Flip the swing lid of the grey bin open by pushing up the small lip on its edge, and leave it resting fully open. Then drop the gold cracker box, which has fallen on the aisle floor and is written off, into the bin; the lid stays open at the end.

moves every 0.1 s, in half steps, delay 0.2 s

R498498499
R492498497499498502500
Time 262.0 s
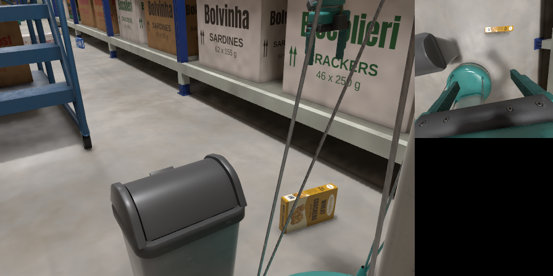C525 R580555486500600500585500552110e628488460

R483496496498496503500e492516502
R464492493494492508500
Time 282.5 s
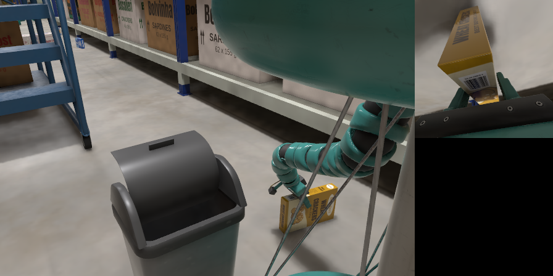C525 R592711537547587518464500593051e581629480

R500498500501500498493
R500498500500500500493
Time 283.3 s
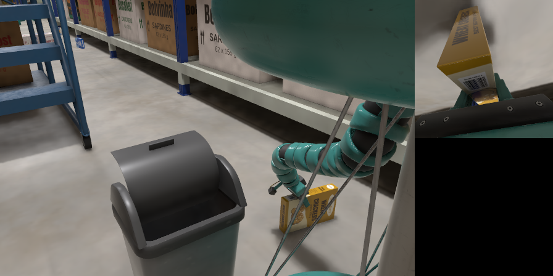C525 R592711537547586518464500593040e581629480

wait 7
R500494500
R500488500e503492502
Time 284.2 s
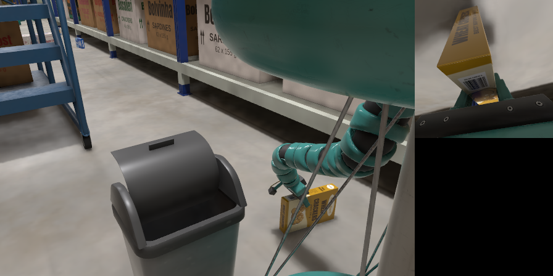C525 R592711537547586518464500593040e581629480

R502478501e503482502
R500468500e499468502
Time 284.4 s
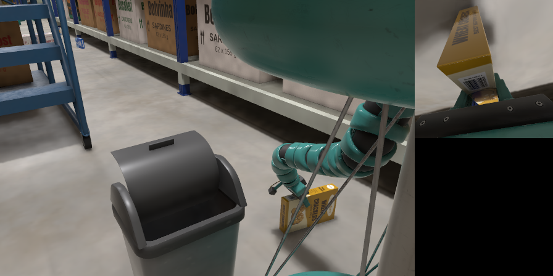C525 R592710537547587518464500593040e582628480

R497458501e500458500
R497450501e497450501
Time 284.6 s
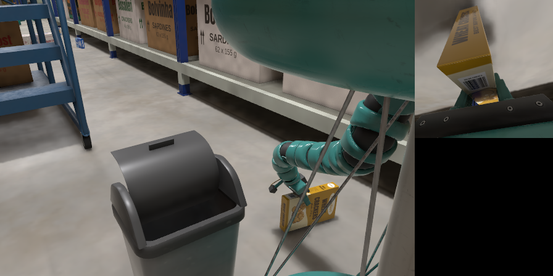C525 R592707537547587518464500593040e582625480

R499444502e502446501
R500438500e509444501
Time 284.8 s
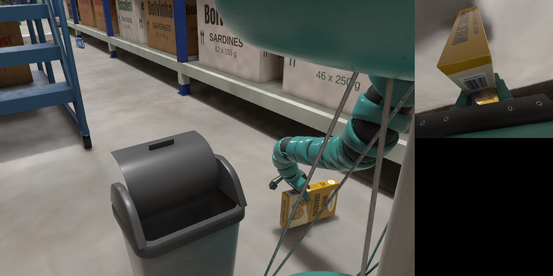C525 R592702537546587518464500593040e582621480

R500436500e509444501
R500444500e502448501
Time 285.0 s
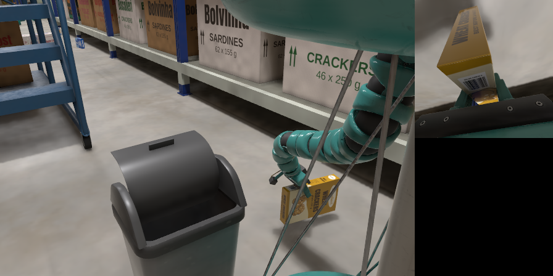C525 R592696537547587518464500593040e583615480

R498452499e497452501
R498452499e500452500
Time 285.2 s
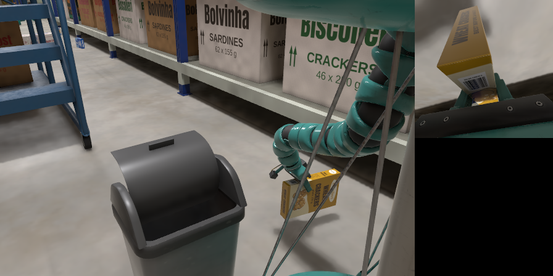C525 R592690537547587518464500593040e583609480

R498448499e500450500
R501448498e500450500
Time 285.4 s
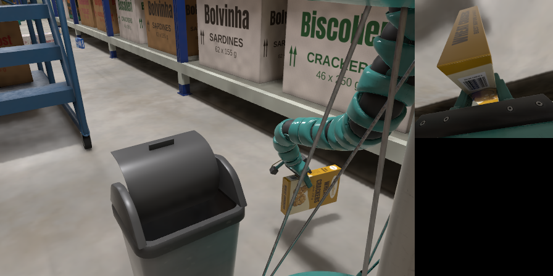C525 R592685537546587518464500593040e583605480

R500450500501500498500e499450502
R500454500e497454501
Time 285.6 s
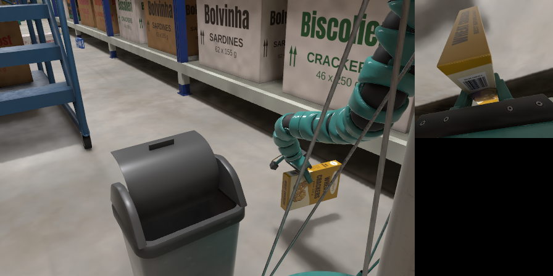C525 R592680537547587518464500593040e583599480

R500454500e497456501
R498454499e500456500
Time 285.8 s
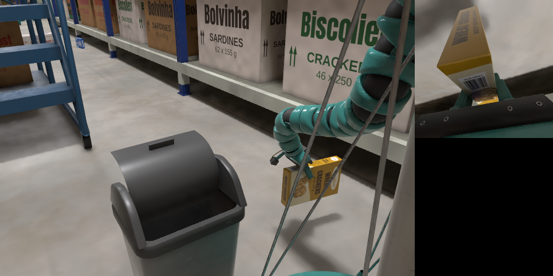C525 R592675537547587518464500593040e583595480

R498452499e500454500
R501454498e499452502
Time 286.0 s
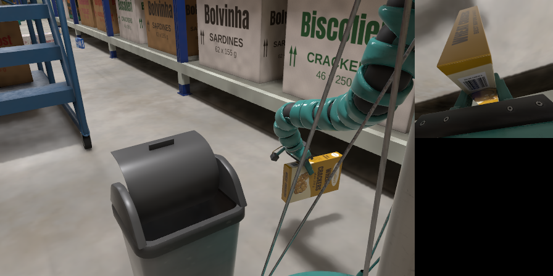C525 R592671537547587518464500593040e583590480

R501454498e499456502
R498458499e500462500
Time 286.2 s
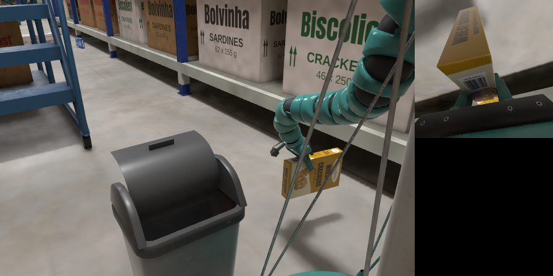C525 R592666537547587518464500593040e583585480

R497458501e498462499
R500454500e497456501
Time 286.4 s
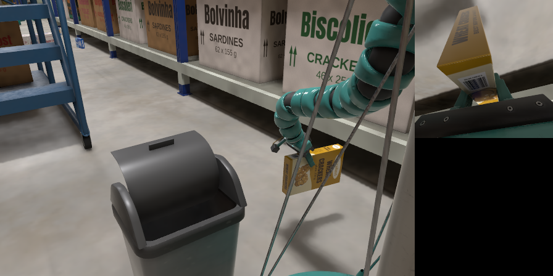C525 R592662537547586518464500593040e583581480

R501454498e499452502
R500454500e499454502
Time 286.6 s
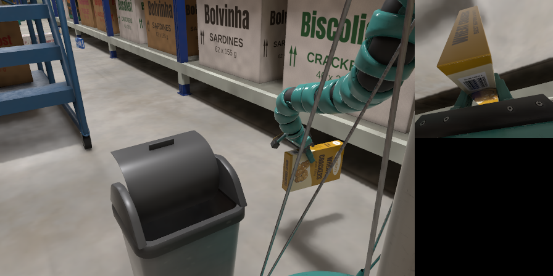C525 R592658537547587518464500593040e583577480

R498458499e494458501
R498464499e493462500
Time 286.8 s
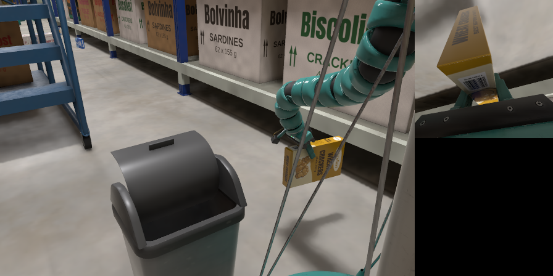C525 R592653537547587518464500593040e583572480

R498472499e492468502
R498484499e494482501
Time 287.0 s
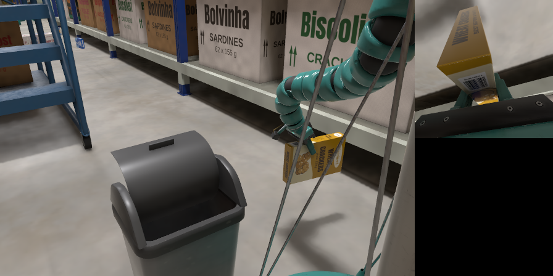C525 R592650537547586518464500593040e583568480

Re496496499
hold
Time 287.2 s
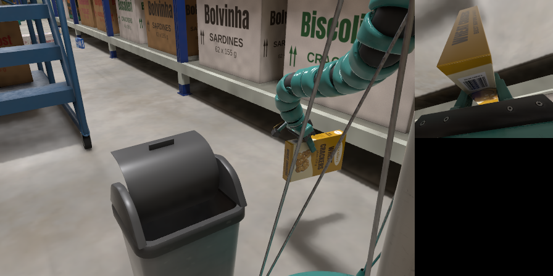C525 R592648537547587518464500593040e582566480

hold
hold
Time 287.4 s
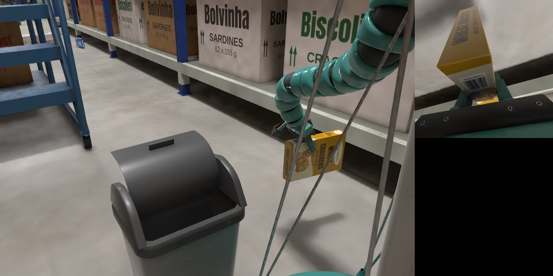C525 R592648537547587518464500593040e582566480

R494486494499500502500
R486476486498500506500
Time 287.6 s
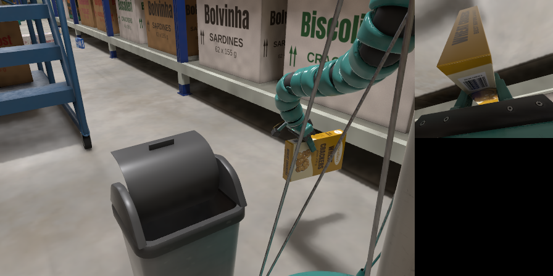C525 R592648537547586518464500593040e582566480

R471462476497500512500
R462452460493498514500
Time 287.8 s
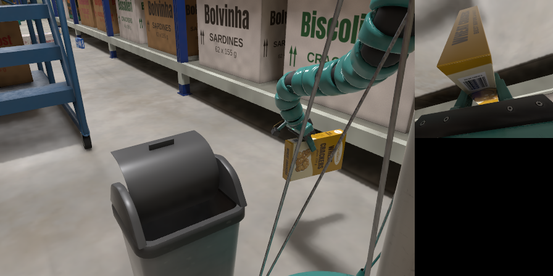C525 R591646536545588518464500593040e585565480

R451440451491498518500e548464496
R446432445489498519500e543460497
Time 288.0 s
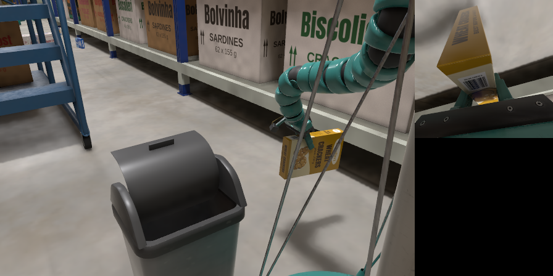C525 R587641532540590516463500593040e590563479

R443428441488498521500e542460494
R441426441489498524500e537466496
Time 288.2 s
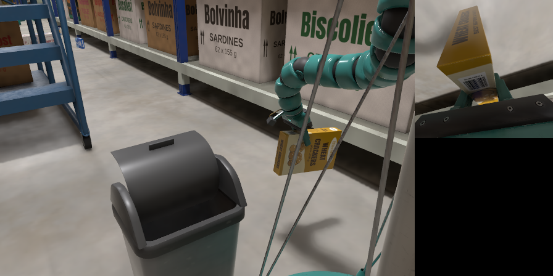C525 R581635526533593513463501593040e595559479

R440424438487498523500e530462498
R438424437487498523500e522468500
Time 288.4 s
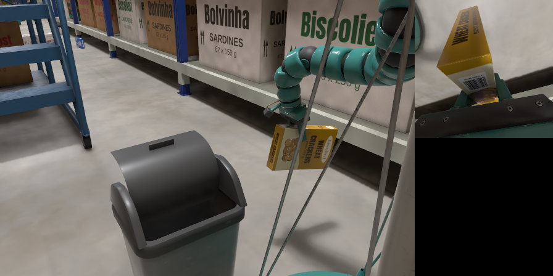C525 R575627520525596509462501592040e599555478

R438424437487498523500e519468501
R437424439488498526500e518466505
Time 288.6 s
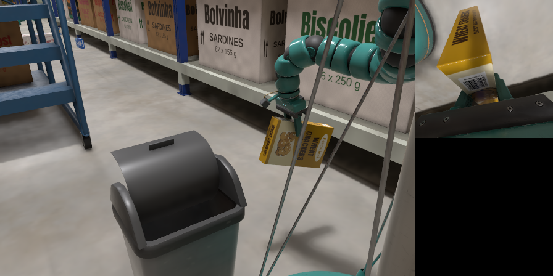C525 R568619514517598505461502592040e601551478

R436422441488498526500e517456511
R436420438489496524500e513454513
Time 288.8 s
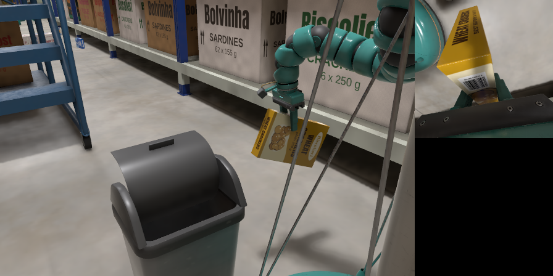C525 R562611508508600501460502592040e603548478

R437422436487498523500e510456514
R437422436486498524500e508464513
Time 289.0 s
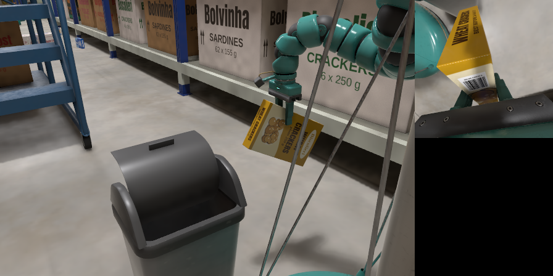C525 R555603502499600497459502591040e605543480

R436420438486498524500e506466513
R436418438488496526500e501468513
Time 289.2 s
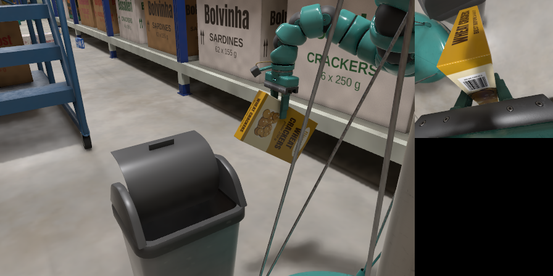C525 R549596495491599493458503591040e605539481

R437420436489496524500e499466512
R437420436488498526500e494470513
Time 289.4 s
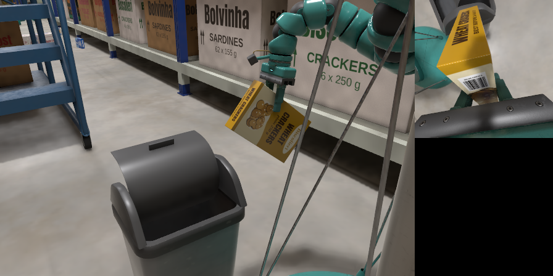C525 R543587489482598489457503590040e605536482

R437418436486498524500e493470514
R437418436486498524500e487468516
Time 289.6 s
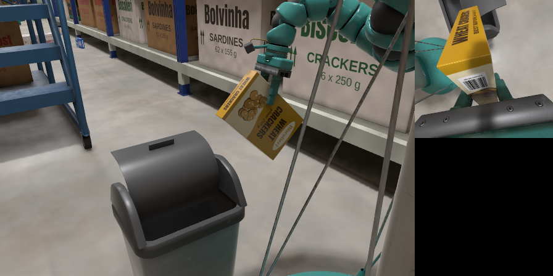C525 R536579482474595485456502590040e605532484

R435424432488496526500e483476511
R431430430487496527500e477490506
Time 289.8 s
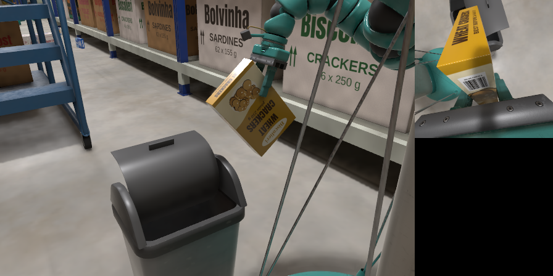C525 R530571476466592480455503589040e603529485

R428446428486498529500
R423466425484498531500e467544481
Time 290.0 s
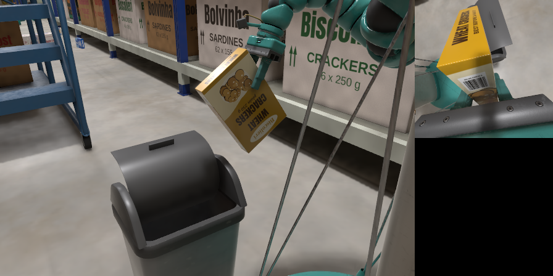C525 R523564469458588476454503589040e601527486

R435490432487496527500e460582463
R446504445490498522500e462590453
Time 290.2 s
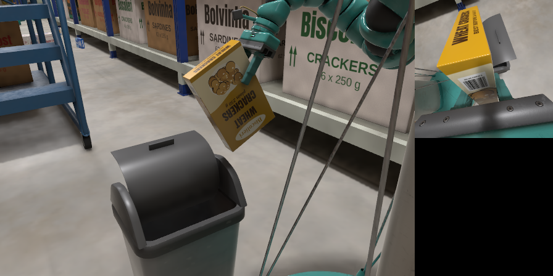C525 R515561462450582471453502588040e597531484

R455514453491498518500e479568455
R452522449489498519500e494548458
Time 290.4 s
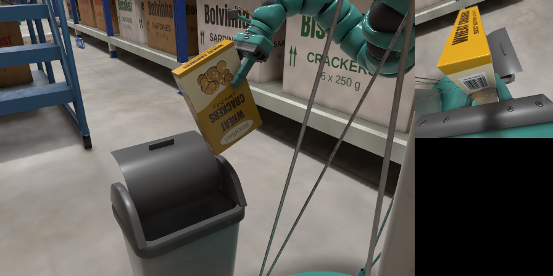C525 R509562456443576468452502588040e593540479

R442534440489498524500e499550451
R438544435488498526500e498556446
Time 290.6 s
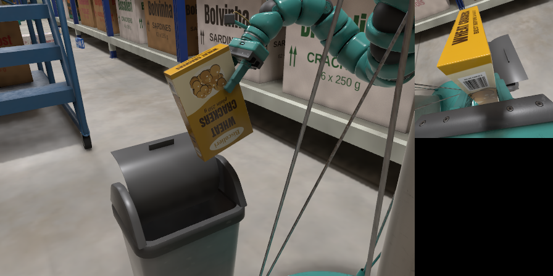C525 R504564451439571464451502587040e592545475

R445546439489498524500e497552450
R456540451492498519500e498542460
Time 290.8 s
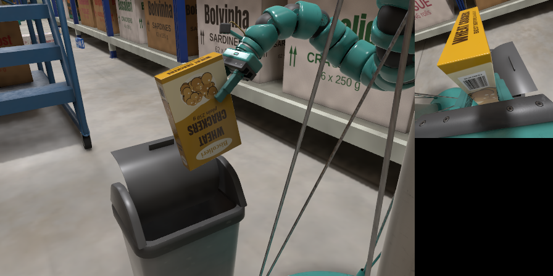C525 R498569444433563461451501587040e591551470

R471530468495498511500e498530474
R484516480497500508500e500516486
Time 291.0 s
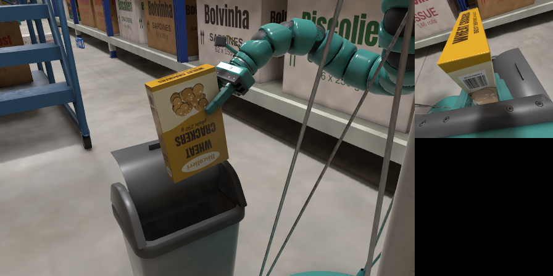C525 R493573439429557459450500587040e590556465

R493506488
hold
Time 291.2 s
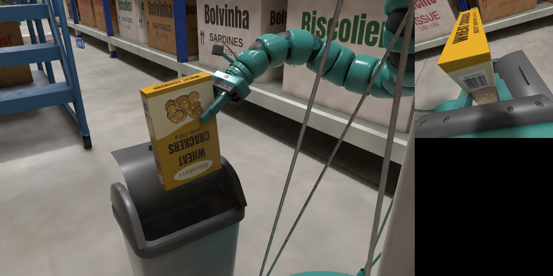C525 R491576437428555458450500587040e590558464

hold
R500496500
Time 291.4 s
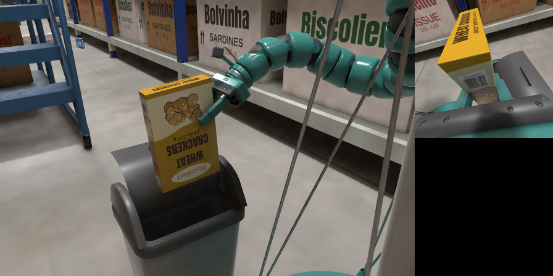C525 R491576437427554458450500587040e590558463

hold
R498506499498500503500
R498518496
R498540496498500503500
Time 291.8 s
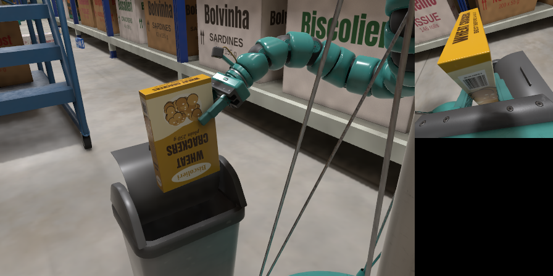C525 R491576437427554458450500587040e590558463

R497558498498498503500
R497572498498500503500
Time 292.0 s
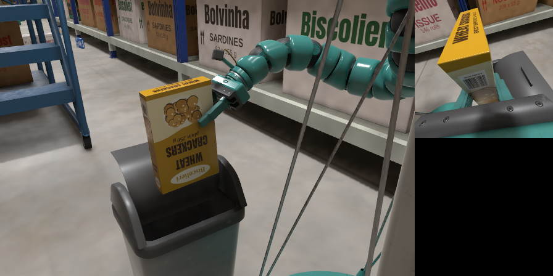C525 R490579437426553457450500587040e591561462

R499578497499500504500
R502580497e509536479
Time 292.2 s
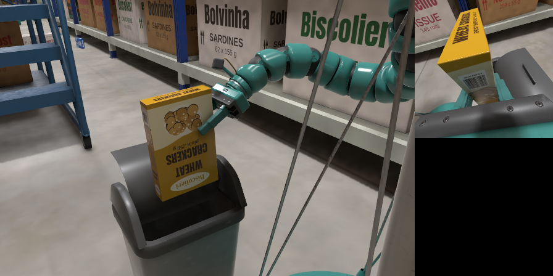C525 R490586437426551456449500586040e591565459

R502576497500500500500
R500568500
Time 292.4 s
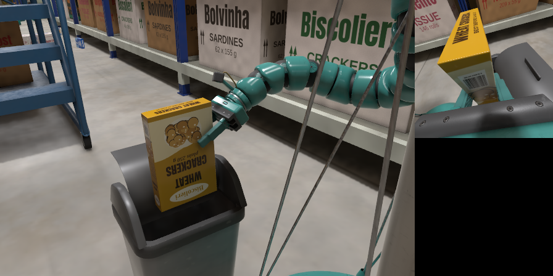C525 R490594437425550456449500586040e592570456

R498556499
R500542500
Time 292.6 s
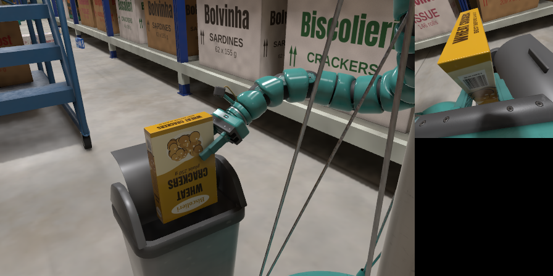C525 R490603436425550456449500586040e592573455

R499524497
R501512498
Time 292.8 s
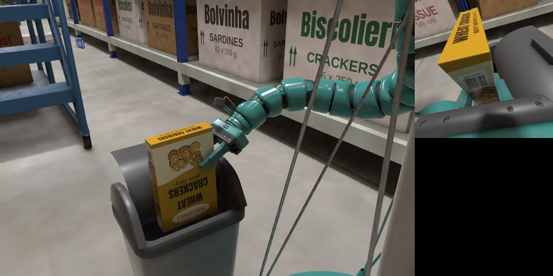C525 R490608437425550456449500586040e592575453

hold
hold
